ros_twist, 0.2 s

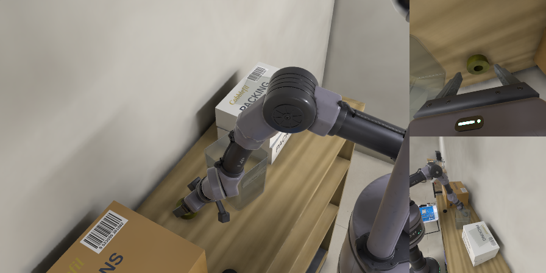R 356 494 1170, 46 31 -83, -56 83 0, 90. Camera -440 540 2250, 69 -9 -71, -20 -98 -7

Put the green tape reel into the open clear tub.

twist: {linear: {x: 0.022, y: 0.027, z: -0.080}, angular: {x: 0.00, y: 0.00, z: 0.00}}
gripper: {position: 0.090}
